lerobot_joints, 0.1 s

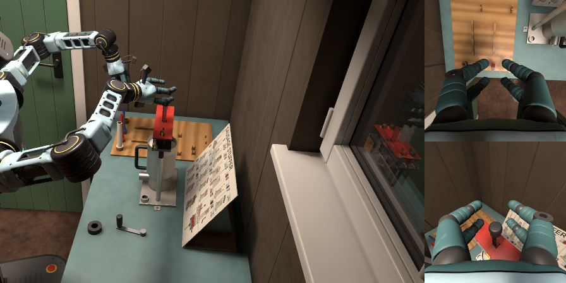R joints 122 35 -101 108 -132 44 -16, 595 7 1221, 86 45 -24, 47 -88 0, 42, tips 19 -29 131, 19 29 131, -19 29 131, -19 -29 131. L joints 117 70 -97 104 -83 87 -71, 507 322 1066, 33 -9 -94, -26 -97 0, 20, tips 19 18 131, 19 -18 131, -19 -18 131, -19 18 131. Torso joints 647. Base. Camera 263 -1161 1870, 34 75 -57, 94 -33 13
{"right_j1.pos": 122.4, "right_j2.pos": 35.1, "right_j3.pos": -100.5, "right_j4.pos": 107.6, "right_j5.pos": -131.7, "right_j6.pos": 44.3, "right_j7.pos": -15.5, "right_grip.pos": 37, "right_thumb_x.pos": 18.6, "right_thumb_y.pos": -29.1, "right_thumb_z.pos": 130.8, "right_index_x.pos": 18.6, "right_index_y.pos": 29.0, "right_index_z.pos": 131.1, "right_middle_x.pos": -18.6, "right_middle_y.pos": 29.2, "right_middle_z.pos": 131.0, "right_ring_x.pos": -18.6, "right_ring_y.pos": -29.1, "right_ring_z.pos": 131.2, "left_j1.pos": 116.9, "left_j2.pos": 70.4, "left_j3.pos": -96.8, "left_j4.pos": 104.2, "left_j5.pos": -83.3, "left_j6.pos": 86.8, "left_j7.pos": -70.7, "left_grip.pos": 18, "left_thumb_x.pos": 18.6, "left_thumb_y.pos": 18.3, "left_thumb_z.pos": 130.8, "left_index_x.pos": 18.6, "left_index_y.pos": -18.0, "left_index_z.pos": 130.9, "left_middle_x.pos": -18.6, "left_middle_y.pos": -18.1, "left_middle_z.pos": 131.3, "left_ring_x.pos": -18.6, "left_ring_y.pos": 18.1, "left_ring_z.pos": 130.9, "t1.pos": 647.3, "forward.pos": 0.0, "left.pos": 0.0, "turn_left.pos": 0.0}

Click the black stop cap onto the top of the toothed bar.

{"right_j1.pos": 123.2, "right_j2.pos": 35.0, "right_j3.pos": -101.2, "right_j4.pos": 107.4, "right_j5.pos": -131.4, "right_j6.pos": 43.8, "right_j7.pos": -15.2, "right_grip.pos": 37, "right_thumb_x.pos": 18.6, "right_thumb_y.pos": -29.5, "right_thumb_z.pos": 131.1, "right_index_x.pos": 18.6, "right_index_y.pos": 28.5, "right_index_z.pos": 131.1, "right_middle_x.pos": -18.6, "right_middle_y.pos": 29.4, "right_middle_z.pos": 131.0, "right_ring_x.pos": -18.6, "right_ring_y.pos": -28.8, "right_ring_z.pos": 131.1, "left_j1.pos": 116.9, "left_j2.pos": 70.5, "left_j3.pos": -96.9, "left_j4.pos": 104.2, "left_j5.pos": -83.3, "left_j6.pos": 86.7, "left_j7.pos": -70.7, "left_grip.pos": 18, "left_thumb_x.pos": 17.8, "left_thumb_y.pos": 17.9, "left_thumb_z.pos": 130.8, "left_index_x.pos": 18.6, "left_index_y.pos": -17.7, "left_index_z.pos": 131.1, "left_middle_x.pos": -18.6, "left_middle_y.pos": -19.0, "left_middle_z.pos": 130.5, "left_ring_x.pos": -18.6, "left_ring_y.pos": 18.1, "left_ring_z.pos": 130.6, "t1.pos": 647.9, "forward.pos": 0.0, "left.pos": 0.0, "turn_left.pos": 0.0}
